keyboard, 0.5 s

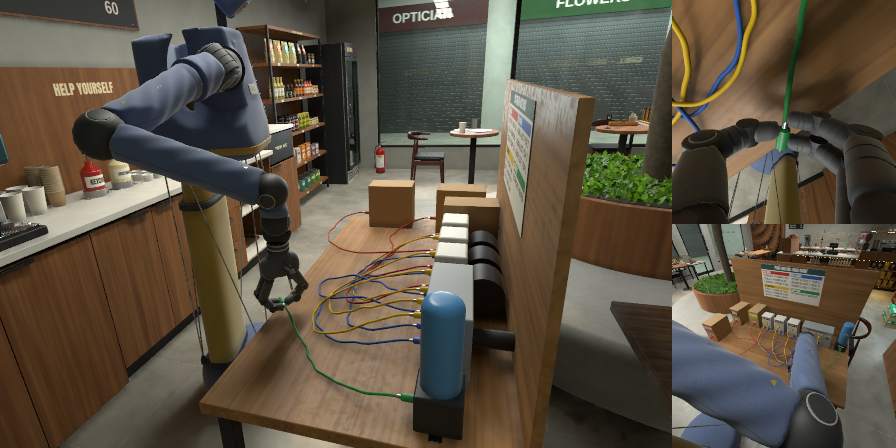R -184 603 1024, -3 100 8, -88 1 -47, 7, tips 0 -16 158, 15 13 160, -15 15 160. Base. Camera 637, -2 34 94, 100 5 0

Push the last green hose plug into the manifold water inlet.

> d2 r1 w3 x7 B 0 -1 0.0
